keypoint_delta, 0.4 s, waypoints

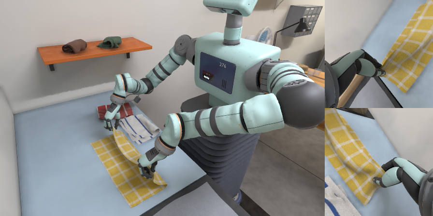R -189 536 672, 8 100 6, -65 10 -76, 0, tips 13 36 103, 17 47 104, 4 47 104. L -23 520 423, 8 99 6, 93 -10 37, 0, tips 12 -33 106, 17 -42 105, 4 -40 106. Base. Camera 1414, 2 53 85, 100 -3 0

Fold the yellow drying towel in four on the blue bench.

R478516479509495515509498516t501506498i500495498m500499499 L472518483516496503517499503t502484494i500510496m500505497 B500500500
